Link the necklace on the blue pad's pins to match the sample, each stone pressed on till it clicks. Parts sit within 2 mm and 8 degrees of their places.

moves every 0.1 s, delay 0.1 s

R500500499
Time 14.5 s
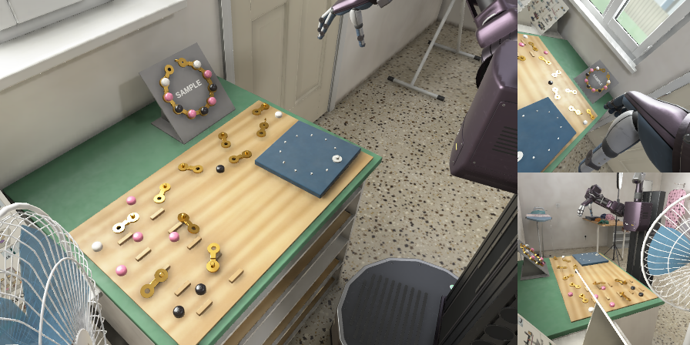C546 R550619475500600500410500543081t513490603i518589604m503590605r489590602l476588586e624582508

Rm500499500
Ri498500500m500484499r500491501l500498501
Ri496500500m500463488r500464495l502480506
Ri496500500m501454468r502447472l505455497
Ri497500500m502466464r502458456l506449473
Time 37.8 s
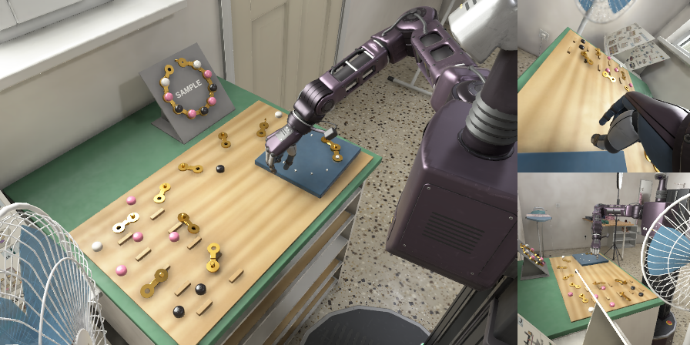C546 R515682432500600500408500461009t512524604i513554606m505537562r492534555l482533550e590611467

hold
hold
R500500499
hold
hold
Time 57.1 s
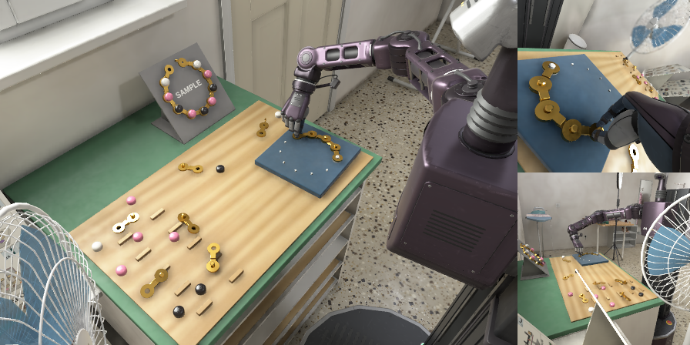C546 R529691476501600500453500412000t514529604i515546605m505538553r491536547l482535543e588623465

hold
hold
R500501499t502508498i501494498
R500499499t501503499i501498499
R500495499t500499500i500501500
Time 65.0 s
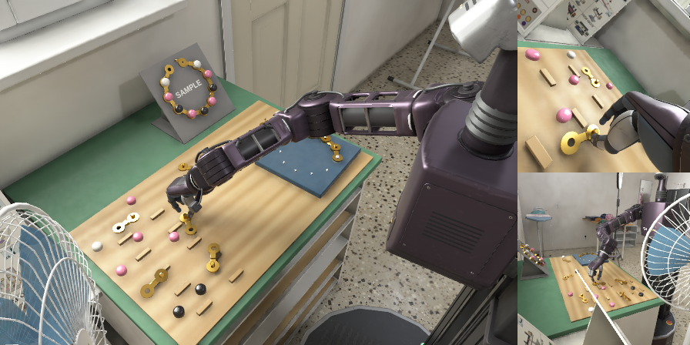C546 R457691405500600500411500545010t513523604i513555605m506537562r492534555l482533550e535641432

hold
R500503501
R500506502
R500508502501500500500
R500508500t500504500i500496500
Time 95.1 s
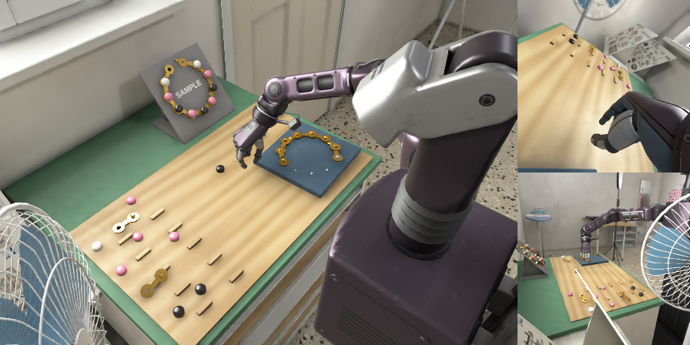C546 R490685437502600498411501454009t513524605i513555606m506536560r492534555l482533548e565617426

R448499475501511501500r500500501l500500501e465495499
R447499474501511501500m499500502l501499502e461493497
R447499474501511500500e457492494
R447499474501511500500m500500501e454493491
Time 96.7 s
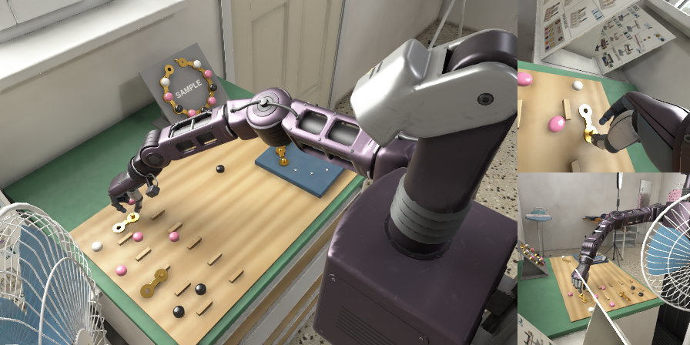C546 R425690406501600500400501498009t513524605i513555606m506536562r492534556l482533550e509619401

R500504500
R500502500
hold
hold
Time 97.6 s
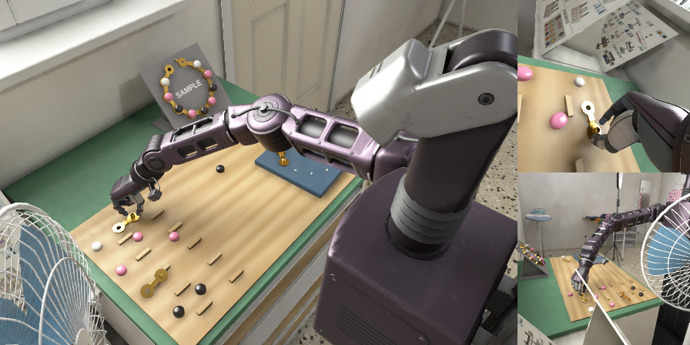C546 R425693406500600500400500499009t513524605i513555606m506536562r492534556l482533550e509622401

R500504499
R500502499t500505500i501493500
Rt500505500i501493500
Rt500503500i501497500
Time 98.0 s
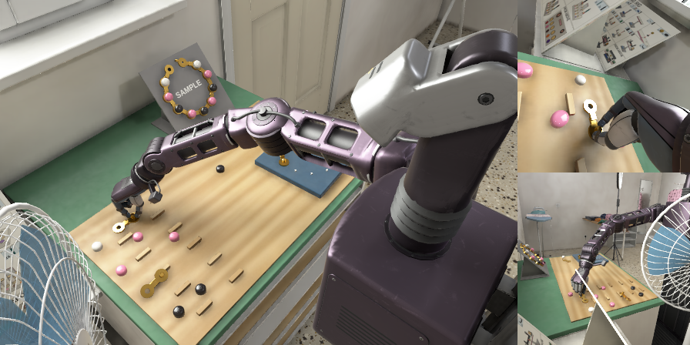C546 R425694406500600500400500499002t513529605i513549606m506536562r492534556l482533550e508624400

Rt500504498i501494497r500500499
Rt501508496i502489495m500500498r500500498l500500498
Rt501512495i502487494m500500497r500500497
R500500499i502489495l501500498
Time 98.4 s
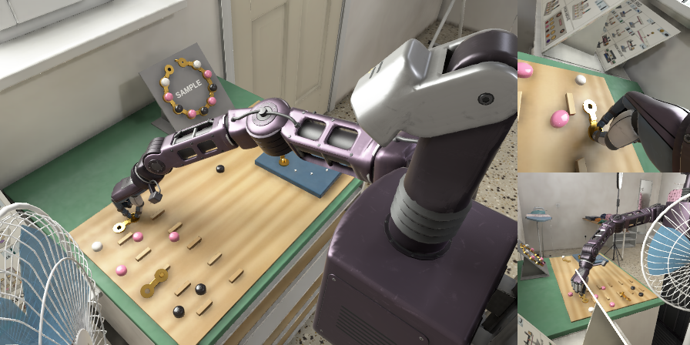C546 R425694406500600500400500499000t513529604i514547605m506537561r492534554l482533549e508624400

R500499499m500500497r500500498l501501498
R500493499t502511497r500500498
R501486499i501490496m500500497r500500498l500500498
R504477500500501500500
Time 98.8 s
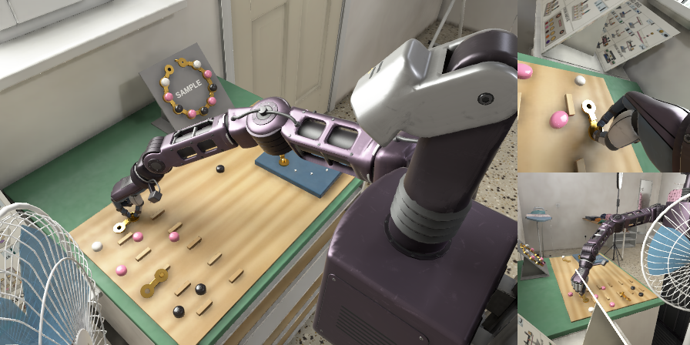C546 R425693406500600500400500499000t513530604i514547605m506537558r492534552l483533547e508623400

R508473502500504500500m500500497r500500498l500500498
R517477505500508499500t502510497r500500498e516472519
R526487508500512499500m500500498r500500498l500501498
R535495511500517500500t501510497m500501498r500501498e527480524
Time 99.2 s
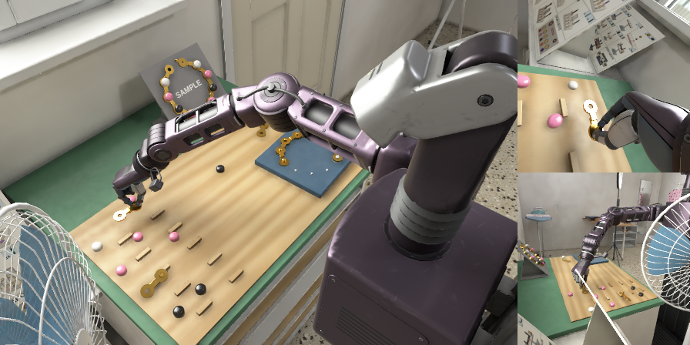C546 R429685408500600500400500506000t513530604i513547605m506537555r492533549l482533544e512614405

R540498512500520500500e533488525
R543499513500521500500
R543499514500521500500
R542499514500521500500
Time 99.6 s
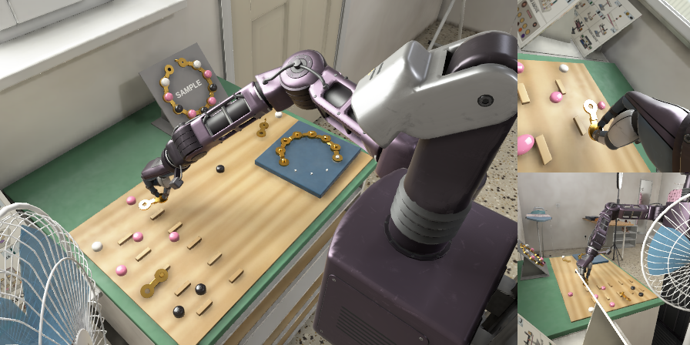C546 R445684413500600500405500531000t513530604i513547605m506538553r492534548l482534543e524608415

R542499514500522500500r499501499l500501499
R543499514500522500500
R543500514500521500500
R543500514500521499500e530499510
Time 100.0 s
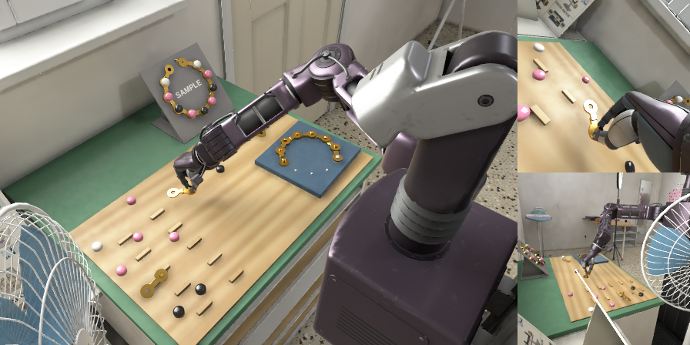C546 R464684420499600500420499560000t513530604i513547605m506538553r491535547l482535543e541609423

R543500514500521499500e529498508
R543499514500521499500e529498507
R543500515500521499500e529501506
R543500515500521500500e529501505
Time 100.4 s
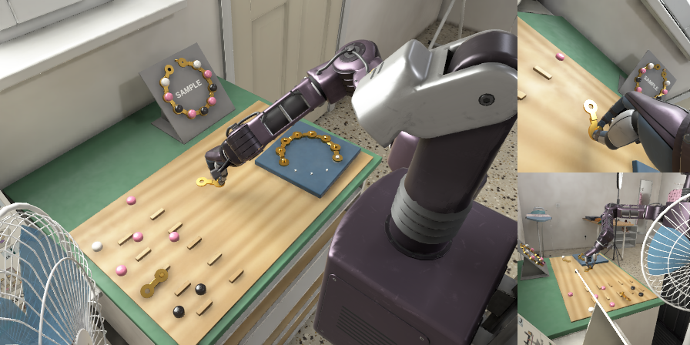C546 R478684425500600500437500578000t513530604i513547605m506538553r491535547l482535542e550608425

R543500514500521500500e529501504
R543499514500521499500e529501503
R543499514500522499500e528501502
R543500514500521499500
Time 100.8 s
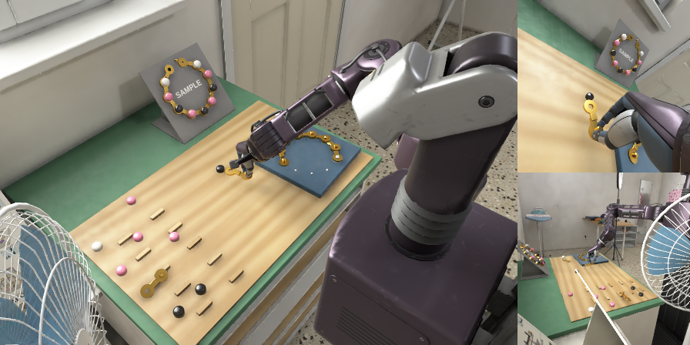C546 R497684432500600500466500594000t513530604i513547605m506538553r491535547l482535542e564609427

R543500514500521500500
R543500514500521499500
R542500513500521499500e525497498
R539500513500519499500e523497497
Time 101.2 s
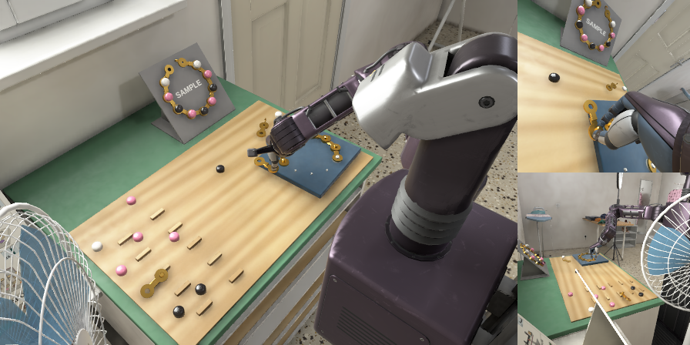C546 R514684438500600500494500600000t513530604i513547605m506538553r491535547l482535542e576609426

R533500511500517500500e521498497
R524502508500512500500e515501497
R515502504500508500500
R507502502
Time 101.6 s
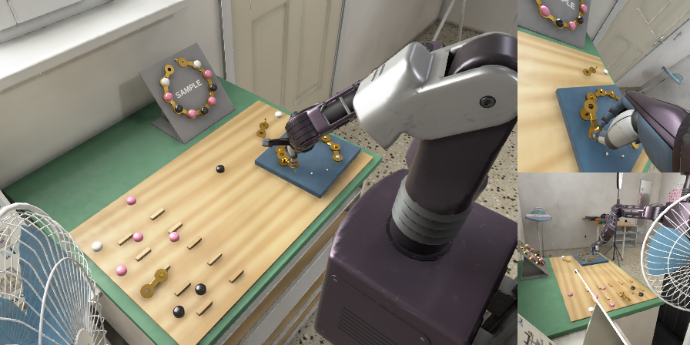C546 R524684442500600500511500599000t513530604i513547605m506538553r491535547l482535542e581609425

hold
R500501500501500499500
hold
hold
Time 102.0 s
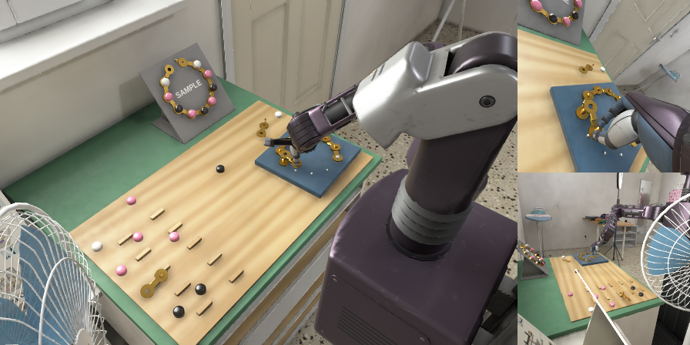C546 R525685442500600500513500599000t513530604i513547605m506538553r491535547l482535542e582609425

hold
hold
hold
R499500499
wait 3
R499500498500499500500
R499501497499497501500
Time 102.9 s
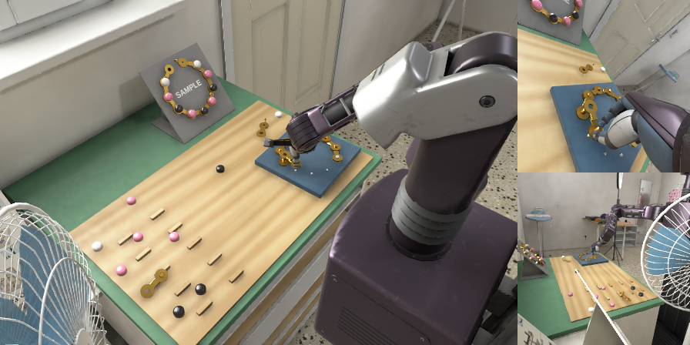C546 R525685442500600500513500599000t513530604i513547605m506538553r491535547l482535542e582609425

R499503497
R499504498
R499505498
R499505499
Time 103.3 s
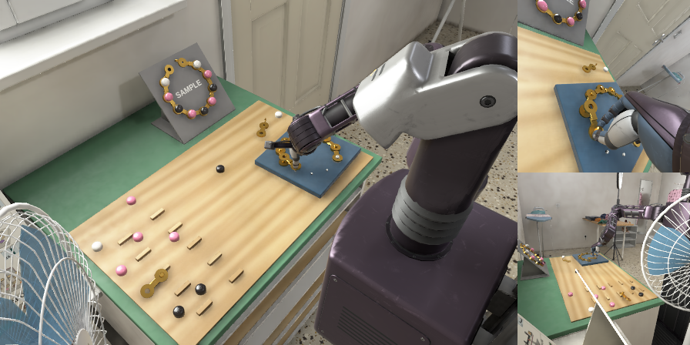C546 R525687441500600499510501599000t513530604i513547605m506538553r491535547l482535542e582610425

R500505499
R500504499
R500504499
R500505499
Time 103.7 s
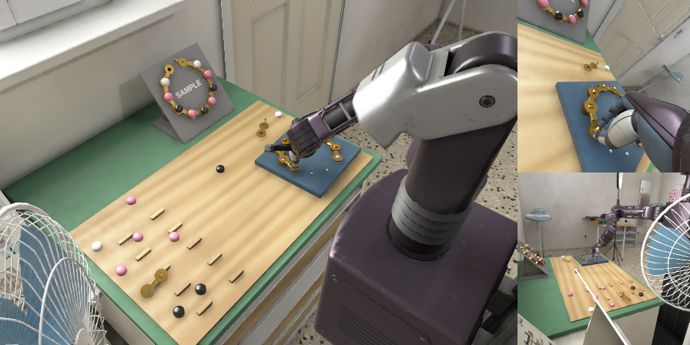C546 R525689441500600499510501599000t513530604i513547605m506538553r491535547l482535542e581611425

R500505499
R500504499
R500504499500499500500
hold
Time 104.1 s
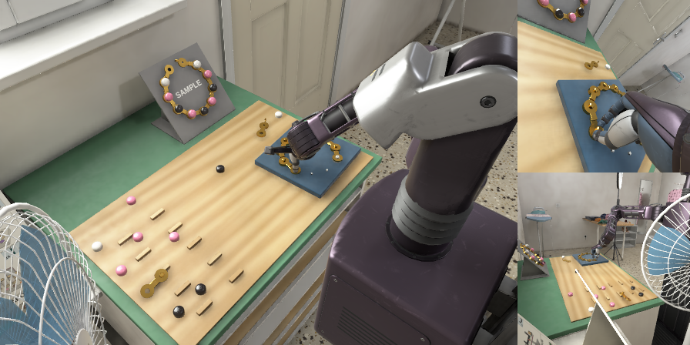C546 R525690441500600500510500599000t513530604i513547605m506538553r491535547l482535542e581611425

hold
Rt501508498i501492498r500501500
R499499499t500503499i500497499
R499494499t500499500i500501500r500499500
R499489499t500497500i500503500r500499500
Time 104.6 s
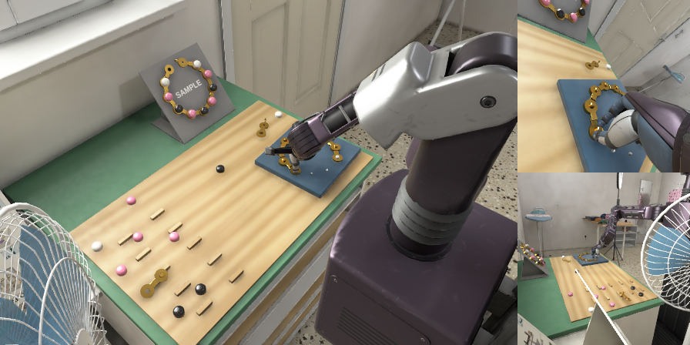C546 R525690441500600500509500600001t513529604i513548606m506538553r491536547l482535542e581612425

R497485497501499500500t500495500i499504500
R494484494501497501500
R489488487502492501500i499504500m500500502r500500502l500500502
R483495481502488502500m500500504r500499503l500499503
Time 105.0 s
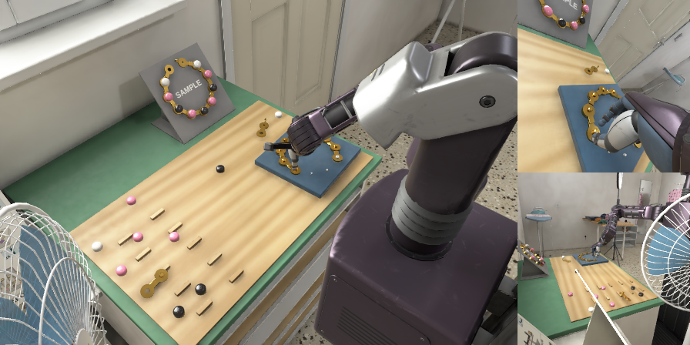C546 R523685439499600501505499600008t512524604i513553606m506538554r491535548l482535543e582610425

R476499474503484503500i500502500m500500504r500499506l501498505e487500503
R472500471504482503500m500498504l500499503e482499504
R471500469505481503500m500498504l500500503e479500504
R470500468505481503500m499500504r500500502l500500501
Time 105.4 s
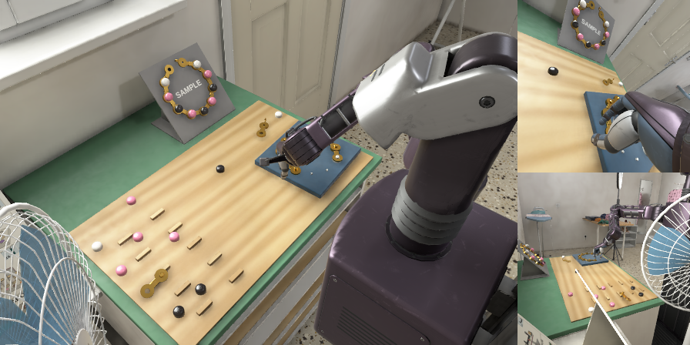C546 R513685429494600505482494598009t512524604i513555606m506536559r491534553l482534548e575610426

R471500468505481503500r500500502l500500501
R470499468505480503500m500500502l500500501
R471499468505480502500m500500501e472504500
R470500468506481502500m500500501e467501500
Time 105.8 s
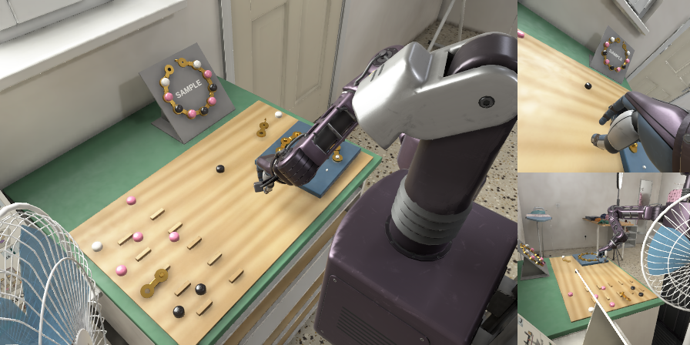C546 R503684418489599509460487591009t512524604i513555606m505536562r491534555l481533549e567612427

R470500468506481502500l501500501e463498498
R470500468506481501500e460495496
R471500469506481501500e459494493
R471500469507481501500l500499500e458493491
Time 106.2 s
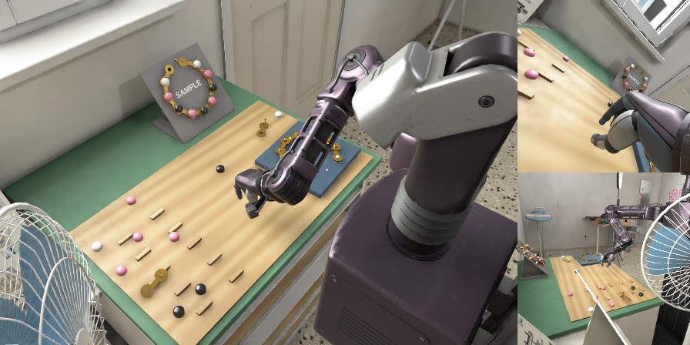C546 R491685406485598514438479576009t512524604i513555606m505536562r491534555l482533550e553612426

R471500469507481501500
R471499468508481500500
R471499468508481500500e466502486
R471500468508481500500e466499485
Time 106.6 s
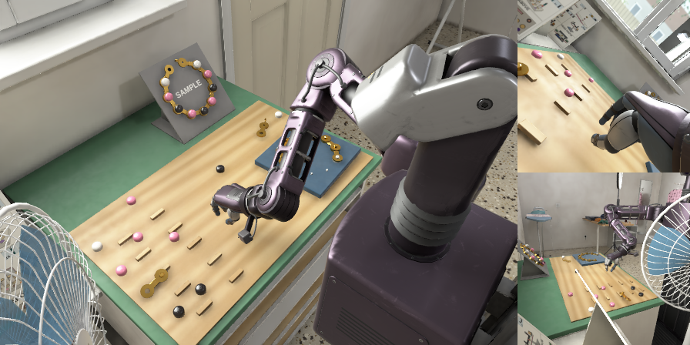C546 R478685393479596520420471553009t512524604i513555606m505536562r492534555l482533550e534611420

R470500468508481500500e469502484
R470500469508482500500e477509487
R471500469508482499500e477506486
R471500468509482499500e473502482
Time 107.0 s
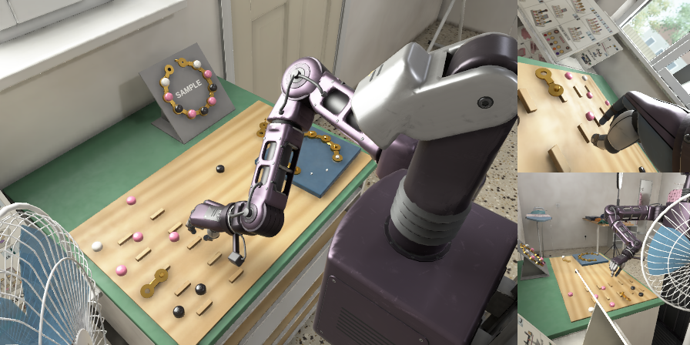C546 R467685382475594524410468531009t512524604i513555606m505536562r492534555l482533550e525612416

R471500468509482499500e471497479
R471501468509482499500e476502481
R474503471509483498500e485511487
R477506475508486498500e491518491
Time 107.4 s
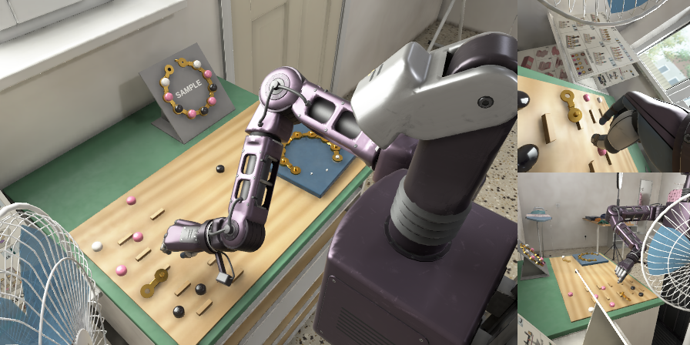C546 R456685371470591529406467504009t512524604i513555606m505536562r492534555l482533550e515612408

R484508482506490499500e494519492
R490509488503494500500e497515495
R495509493501497500500e501515498
R498508497e504514501
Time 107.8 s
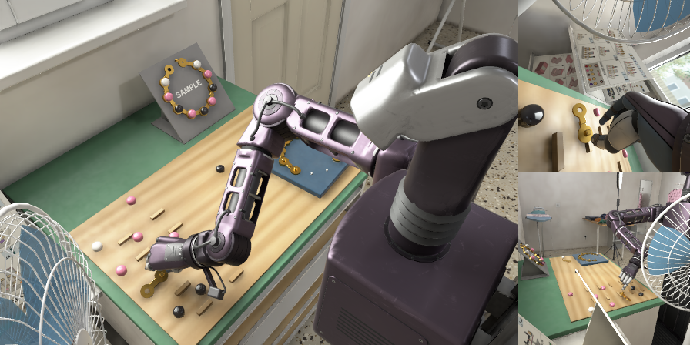C546 R450689364468589532405469490009t512524604i513555606m505536562r492534555l482533550e512620404

R500506499e505512502
R500503500e506510503
hold
R500500499
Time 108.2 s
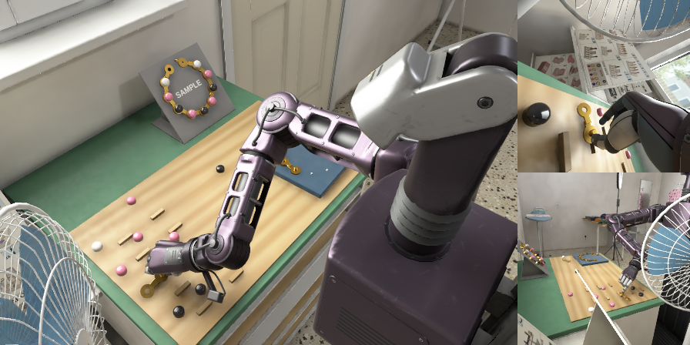C546 R450690364468589531405469490009t512524604i513555606m505536562r491534555l482533550e514624405

hold
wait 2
R501502500501500500500e502504501
R502505501e505510502
R502507501e507514502
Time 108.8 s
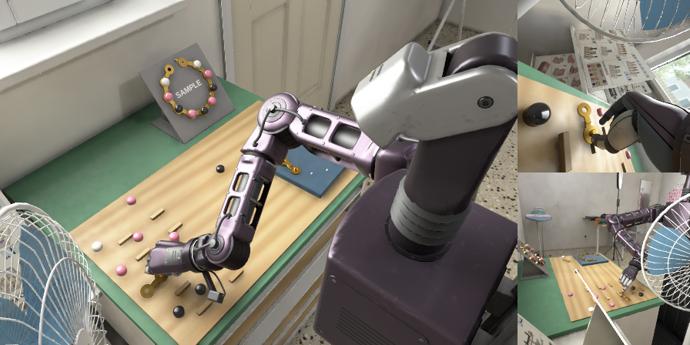C546 R450691364468589532405469490009t512524604i513555606m505536562r492534555l482533550e514625405

R501507500t500505500i500494500e506512501
R500505499e503507500
Ri501493500e501503500
R500501499t500504500i501493500
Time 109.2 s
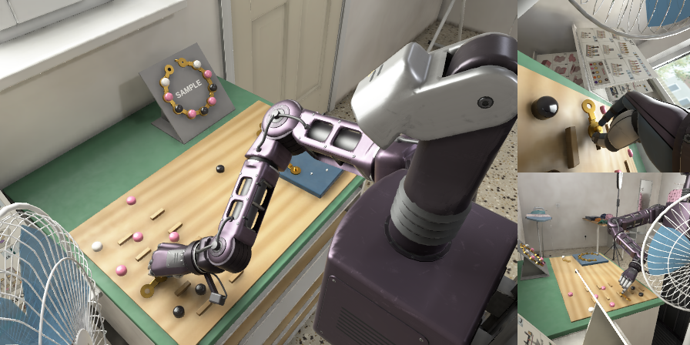C546 R450693365468589532405469490003t513528604i513550606m505536562r492534555l482533550e516629406

Rt500504500i500497500
Rt501502499i501495498
Rt501506497i502491496m500500499r500500499
Rt501512496i502488495m500500497r500500497l501500498
